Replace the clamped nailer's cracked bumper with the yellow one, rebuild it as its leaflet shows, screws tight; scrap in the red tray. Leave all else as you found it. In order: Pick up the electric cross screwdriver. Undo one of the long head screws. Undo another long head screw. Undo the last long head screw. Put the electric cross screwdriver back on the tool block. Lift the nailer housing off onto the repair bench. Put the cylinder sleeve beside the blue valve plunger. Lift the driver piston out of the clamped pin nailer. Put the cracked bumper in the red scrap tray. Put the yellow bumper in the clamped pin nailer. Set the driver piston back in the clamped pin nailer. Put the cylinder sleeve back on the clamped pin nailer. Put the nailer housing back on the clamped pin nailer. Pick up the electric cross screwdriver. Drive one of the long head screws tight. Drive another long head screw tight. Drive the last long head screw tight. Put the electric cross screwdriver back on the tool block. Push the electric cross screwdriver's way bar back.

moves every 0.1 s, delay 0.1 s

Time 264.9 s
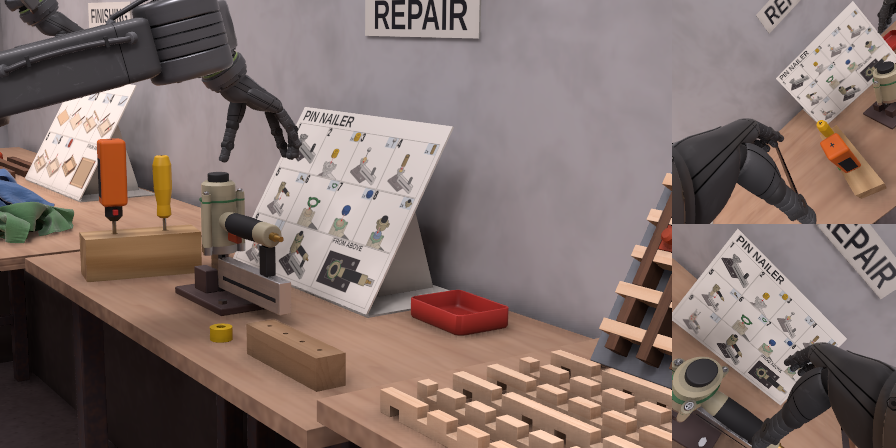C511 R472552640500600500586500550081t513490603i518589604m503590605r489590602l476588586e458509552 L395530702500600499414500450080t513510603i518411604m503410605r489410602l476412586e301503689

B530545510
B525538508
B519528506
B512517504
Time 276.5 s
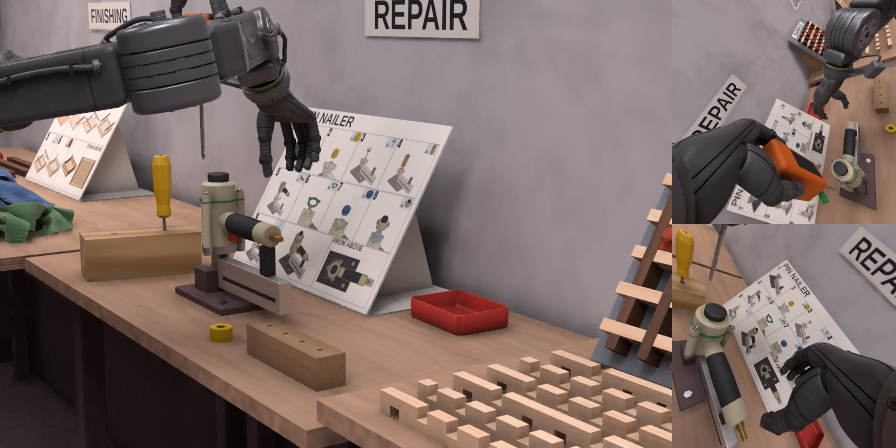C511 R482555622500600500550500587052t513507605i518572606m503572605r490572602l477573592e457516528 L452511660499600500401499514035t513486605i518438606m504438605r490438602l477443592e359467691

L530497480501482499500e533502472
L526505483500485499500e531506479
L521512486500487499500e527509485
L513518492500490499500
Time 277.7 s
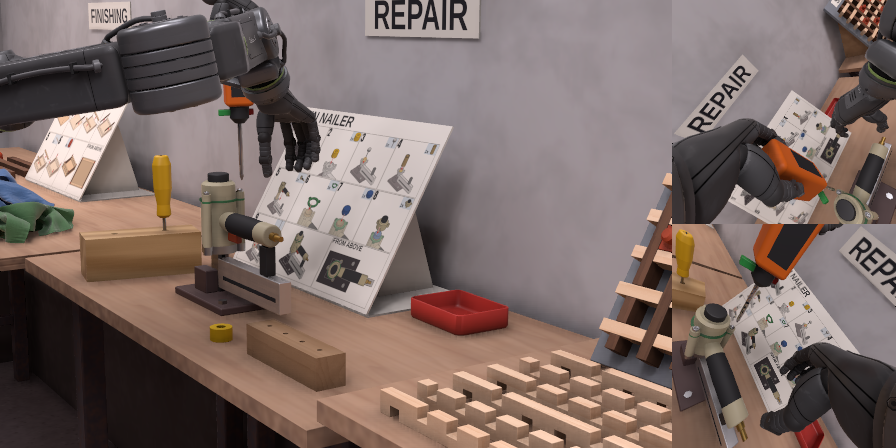C511 R482555622500600500550500587052t513507605i518572606m503572605r490572602l477573592e457516528 L466519651500600500401500485035t512486605i518438606m504438605r490438602l477443592e374470681

hold
hold
L498498501
R498499502 L497498502
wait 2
R498499501
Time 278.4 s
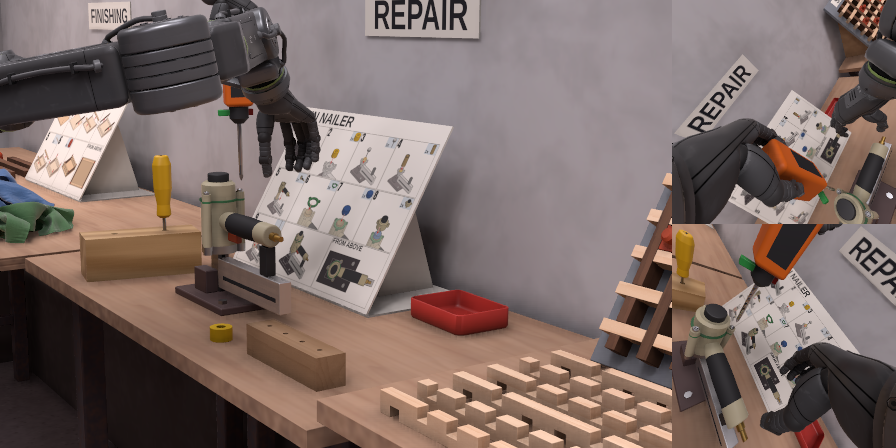C511 R482555623500600500550500587052t513507605i518572606m503572605r490572602l477573592e457516528 L465519651500600500401500485035t512486605i518438606m504438605r490438602l477443592e374470681

hold
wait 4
L497500499
L497503497
L496507496
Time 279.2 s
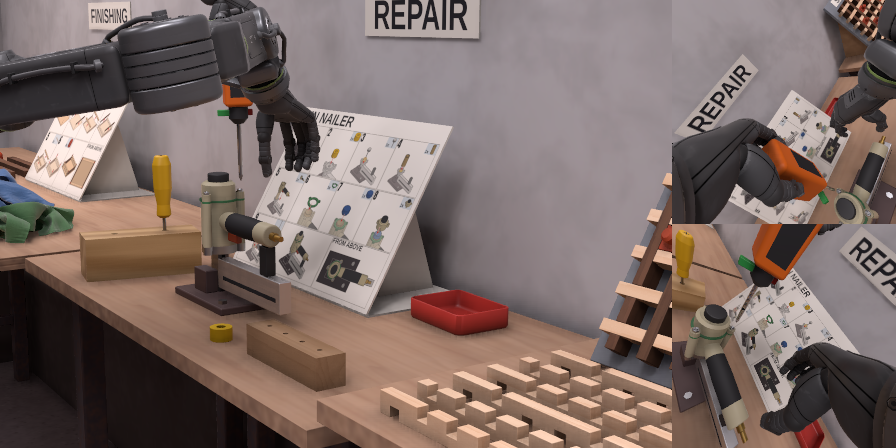C511 R481555623500600500550500587052t513507605i518572606m503572605r490572602l477573592e457516529 L465519651500600500401500485035t512486605i518438606m504438605r490438602l477443592e373470681

L497511497
L497512499
L498511500
L498509501
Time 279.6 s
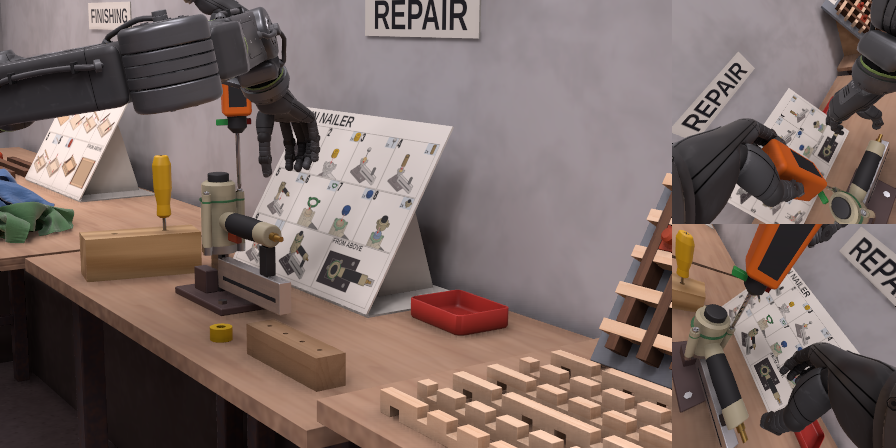C511 R481555623500600500550500587052t513507605i518572606m503572605r490572602l477573592e457516529 L465522650500600500401500485035t512486605i518438605m504438605r490438602l477443592e374470681

L498509501
L499507501
Lt506455479i499526491m500515496r500506499
L500506502
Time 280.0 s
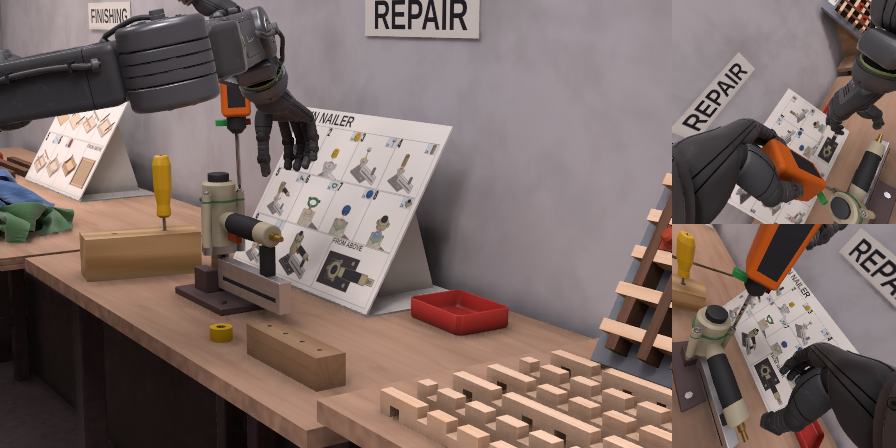C511 R481555623500600500550500587052t513507605i518572606m503572605r490572602l477573592e457516529 L464522650501600501401501485035t511486604i518438605m504438605r490438602l477443592e374470681

hold
hold
L498505501
hold
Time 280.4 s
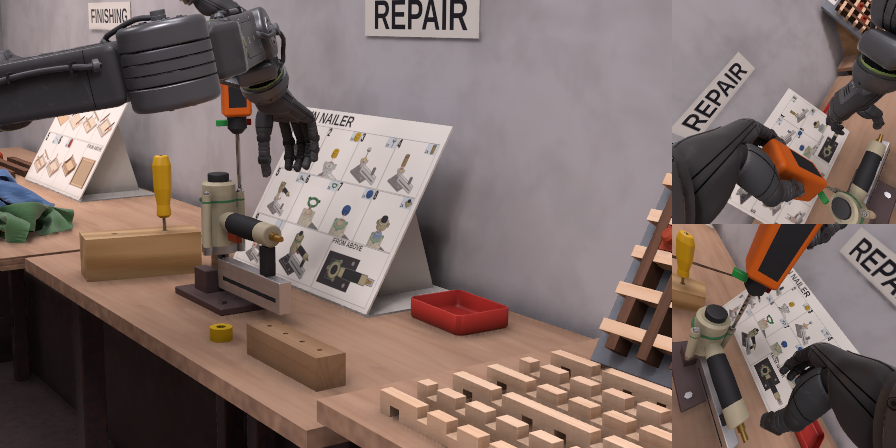C511 R481555623500600500550500587052t513507605i518572606m503572605r490572602l477573592e457516529 L465523650500600501401501485035t513486604i517438605m503438605r489438602l477443592e374470681

hold
hold
hold
L499505501
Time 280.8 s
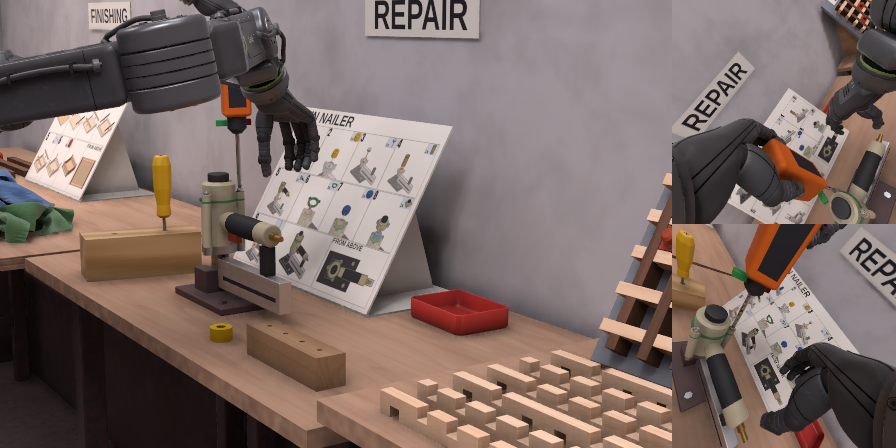C511 R481555623500600500550500587052t513507605i518572606m503572605r490572602l477573592e457516529 L465522650500600501401501485035t513486604i517438605m503438605r489438602l477443592e374470681

hold
hold
Lt503455479m501515495r501506499
hold
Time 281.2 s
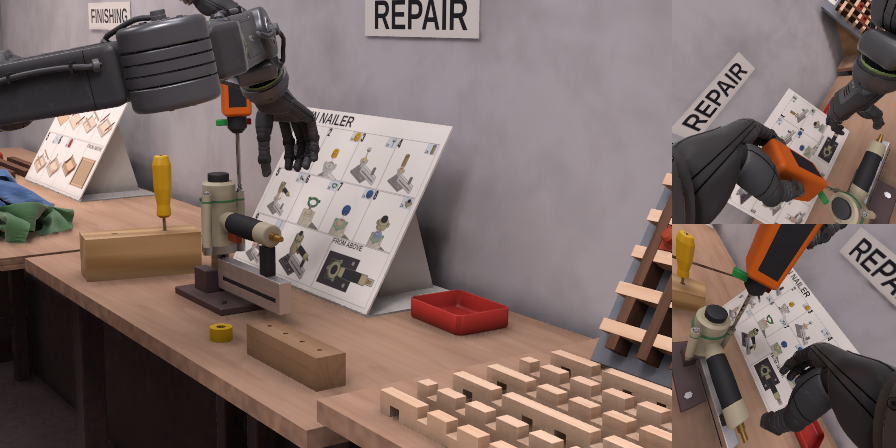C511 R481555623500600500550500587052t513507605i518572606m503572605r490572602l477573592e457516529 L465522650501600501401501485035t513486604i517438605m503438605r489438602l477443592e374470681

hold
hold
L499505501
hold
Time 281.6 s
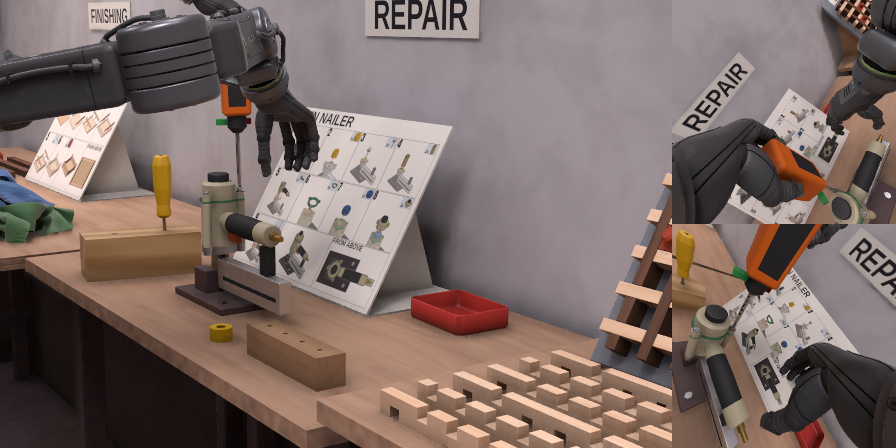C511 R481555623500600500550500587052t513507605i518572606m503572605r490572602l477573592e457516529 L465522650501600501401501485035t512486604i518438605m504438605r490438602l477443592e374470681

hold
hold
hold
hold
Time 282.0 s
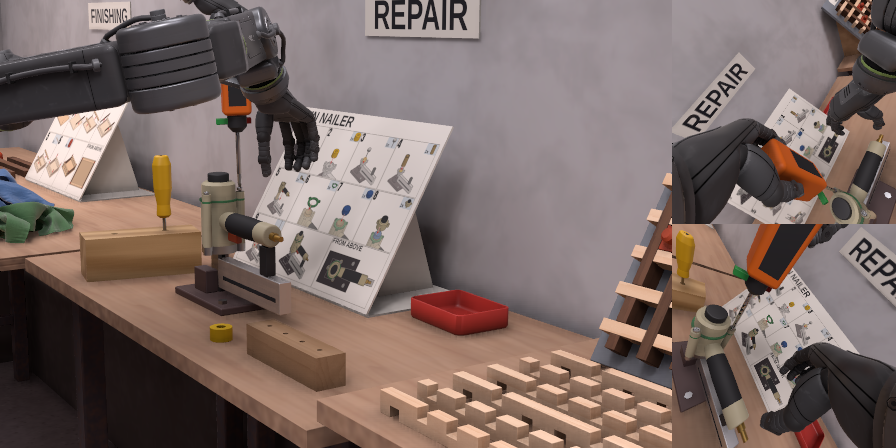C511 R481555623500600500550500587052t513507605i518572606m503572605r490572602l477573592e457516529 L465522650500600501401501485035t512486604i518438605m504438605r490438602l477443592e374470681

L498505501
hold
hold
hold
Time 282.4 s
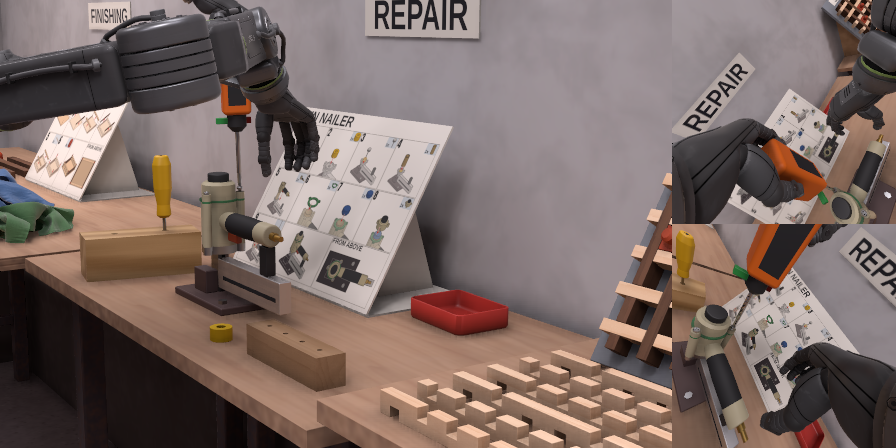C511 R481555623500600500550500587052t513507605i518572606m503572605r490572602l477573592e457516529 L465522650501600501401501485035t512486604i518438605m504438605r490438602l477443592e374470681

hold
hold
hold
hold
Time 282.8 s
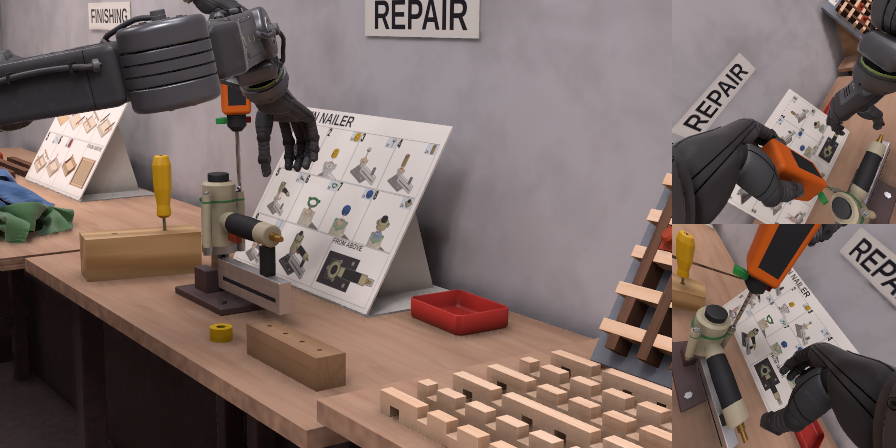C511 R481555623500600500550500587052t513507605i518572606m503572605r490572602l477573592e457516529 L465522650501600501401501485035t512486604i518438605m504438605r490438602l477443592e374470681

L499505501
hold
hold
hold
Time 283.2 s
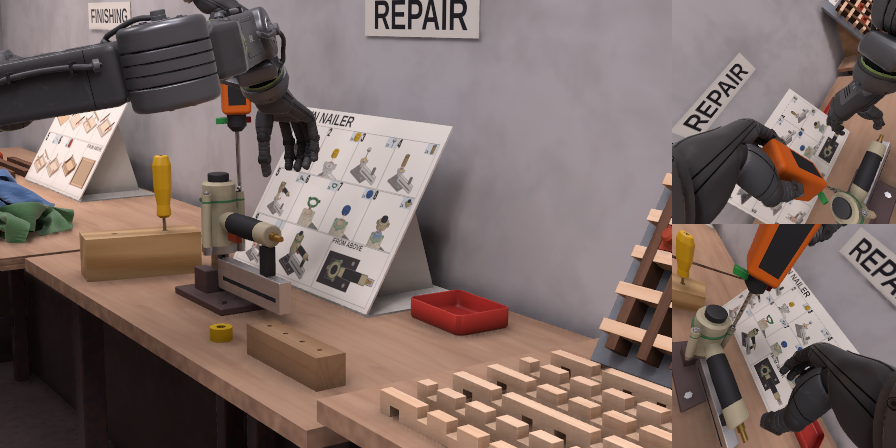C511 R481555623500600500550500587052t513507605i518572606m503572605r490572602l477573592e457516529 L465522650500600501401501485035t512486604i518438605m504438605r490438602l477443592e374470681

Lt503455479
hold
hold
hold
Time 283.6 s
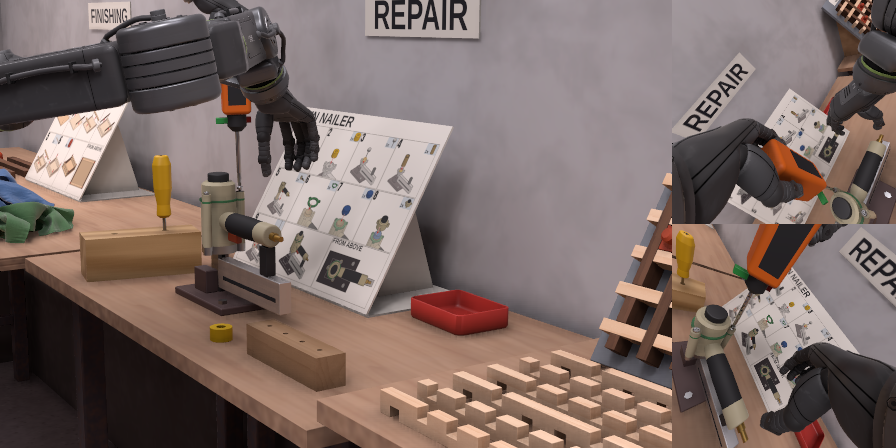C511 R481555623500600500550500587052t513507605i518572606m503572605r490572602l477573592e457516529 L465522650500600501401501485035t511486604i518438605m504438605r490437602l477443592e374470681

L499496500
L499486501
L499477501499499501500
L496470502
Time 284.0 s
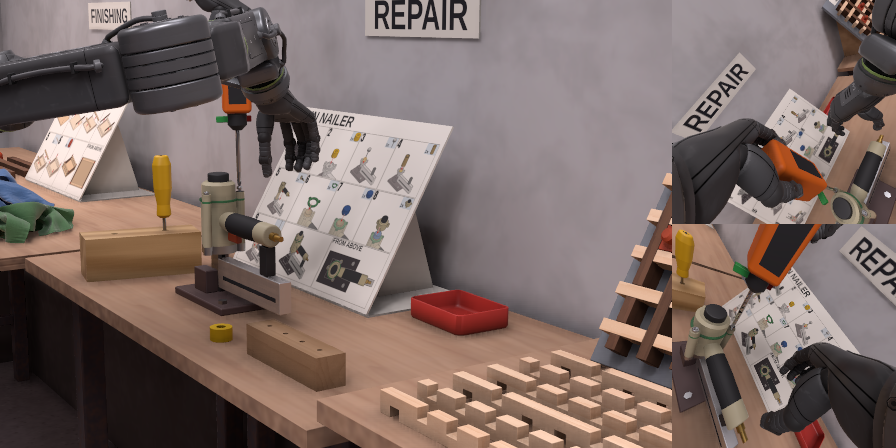C511 R482555623500600500550500587052t513507605i518572606m503572605r490572602l477573592e457516529 L465520651500600500401500485035t511486604i518438605m504438605r490437602l477443592e374470681

R497498500500500500500 L487477506
L477487511500500501500e482494510
L471496515e476493515
L470500516e475494516
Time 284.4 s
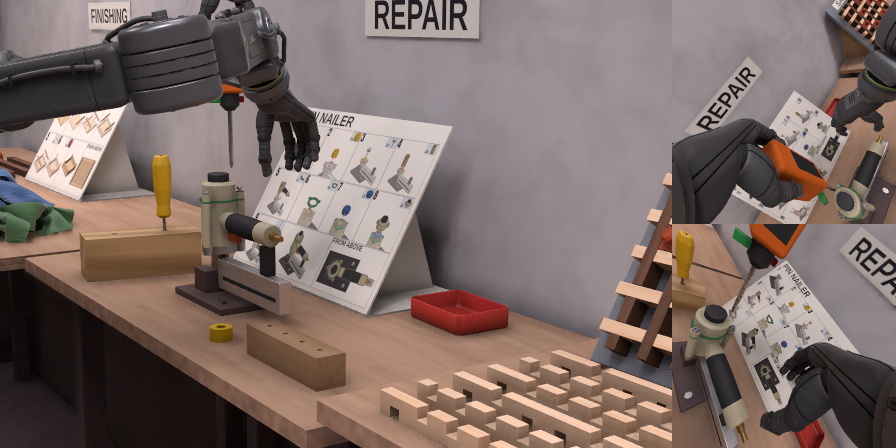C511 R481555623500600500550500587052t513507605i518572606m503572605r490572602l477573592e457516529 L461514653499600500401499484035t511486604i518438605m504438605r490437603l477443592e371469683

L474500512500500500500
L481500509
L488500505
hold
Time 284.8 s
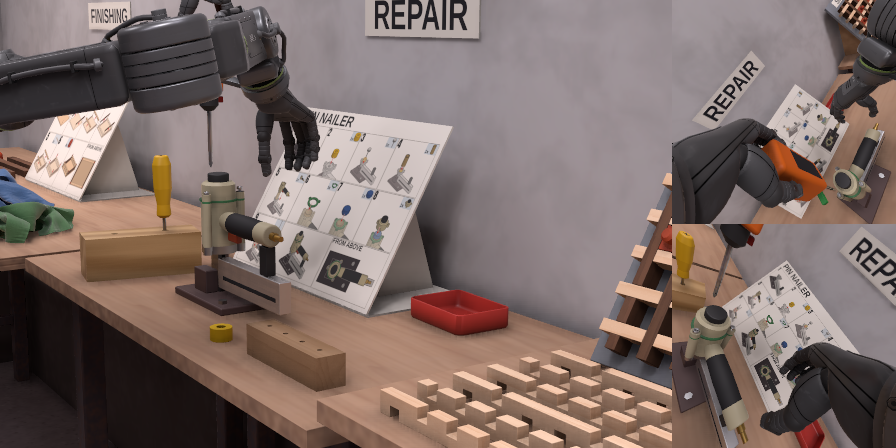C511 R481555623500600500550500587052t513507605i518572606m503572605r490572602l477573592e457515529 L454514657499600500401499484035t511486604i518438605m504438605r490437603l477443592e363467687

hold
hold
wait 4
L498501501
L499505501
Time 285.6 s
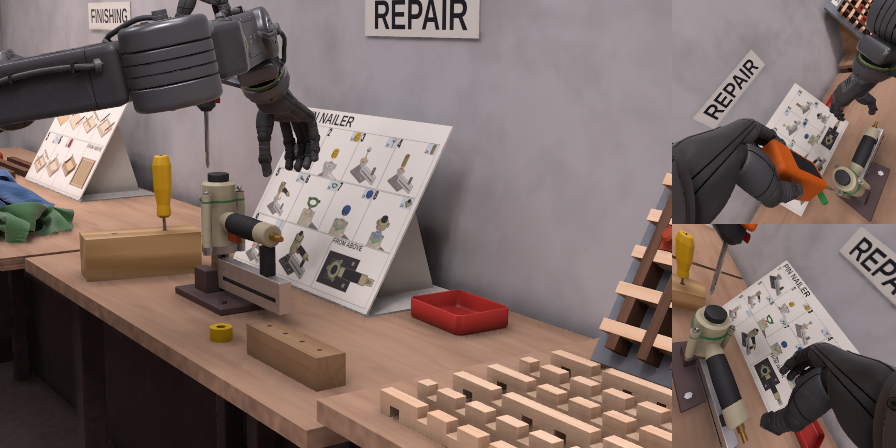C511 R481555623500600500550500587052t513507605i518572606m503572605r490572602l477573592e457516529 L453515657499600500401499484035t511486604i518438605m504438605r490437603l477443592e362467688

L499510501
L499515501
L499518501
L498519500
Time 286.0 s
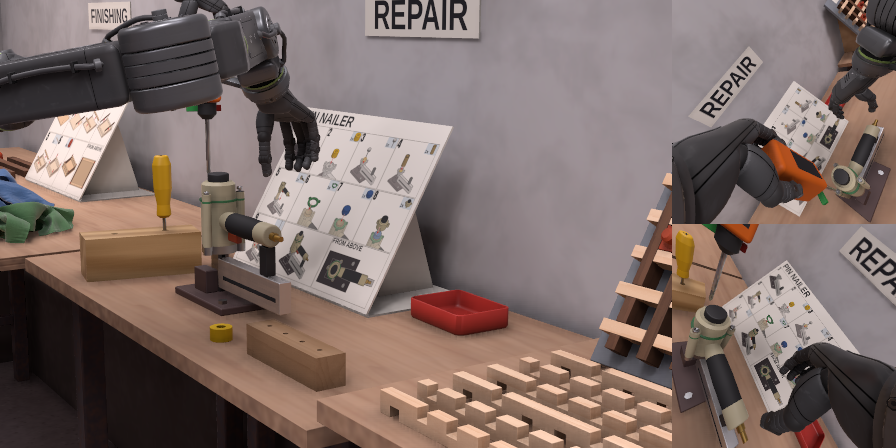C511 R481555623500600500550500587052t513507605i518572606m503572605r490572602l477573592e457516529 L453518657499600500401499484035t511486604i518438605m504438605r490437603l477443592e363468689

L498517500
L498514500
L498511500
L498510501
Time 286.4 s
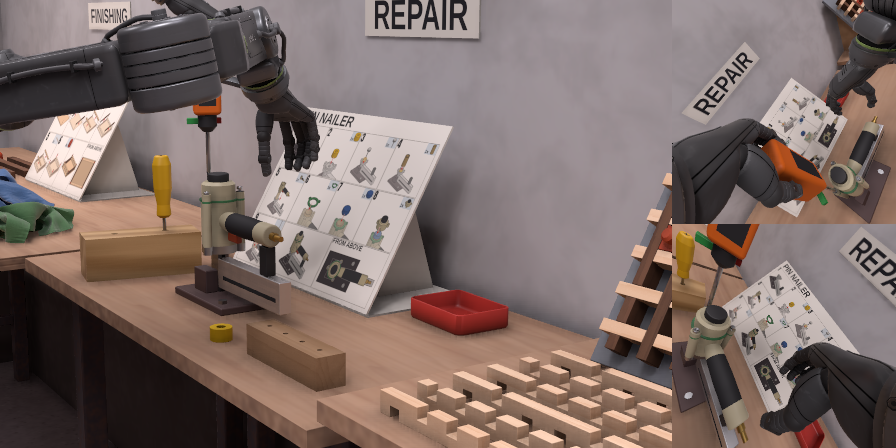C511 R481555623500600500550500587052t513507605i518572606m503572605r490572602l477573592e457515529 L453523657499600500401499484035t510486604i518438605m504438605r490437602l477443592e364469689

L499508502t507455480r500508498
L500506502
R500500501
L499505501
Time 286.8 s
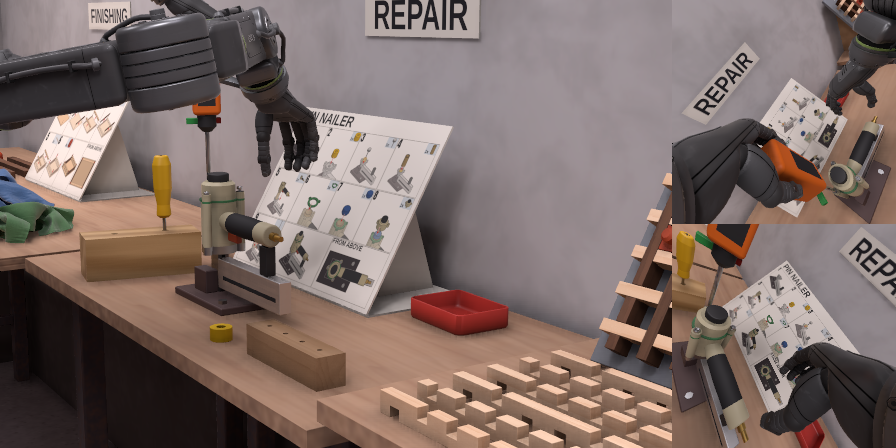C511 R481555623500600500550500587052t513507605i518572606m503572605r490572602l477573592e457516529 L453523657499600500401499484035t511486604i518439605m504438605r489437602l477443592e364469690

hold
hold
L498505501
hold
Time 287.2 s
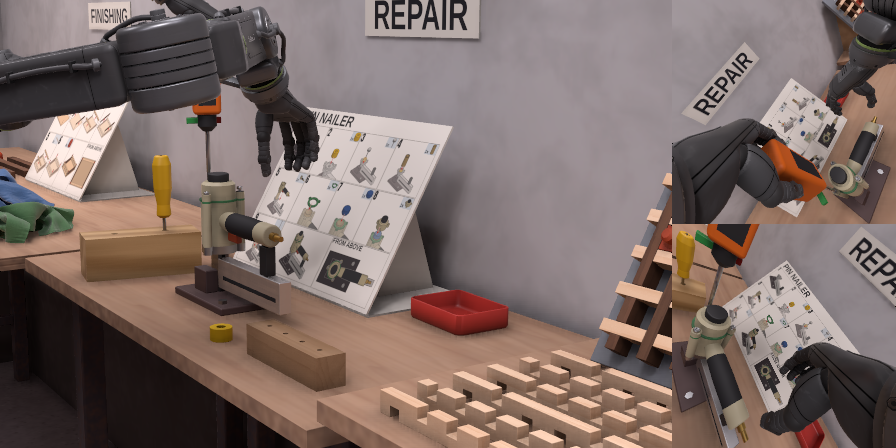C511 R481555623500600500550500587052t513507605i518572606m503572605r490572602l477573592e457516529 L453522657499600500401499484035t511486604i518439605m504438605r489438602l477443592e364469690

hold
L499505501
hold
hold
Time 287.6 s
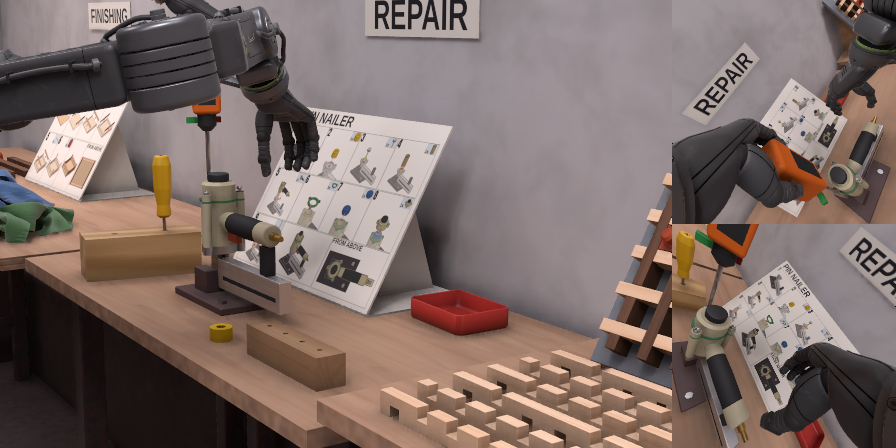C511 R481555623500600500550500587052t513507605i518572606m503572605r490572602l477573592e457516529 L453522657499600500401499484035t511486604i518439605m504438605r489438602l477443592e364469690

hold
hold
L499505502
hold
